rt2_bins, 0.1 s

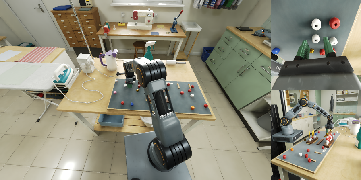R 583 108 59, 0 0 -100, 97 -23 0, 44. Base. Camera 16 155 672, 63 -10 -77, -16 -99 0

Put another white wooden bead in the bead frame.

0 128 128 128 128 128 128 136 128 128 128
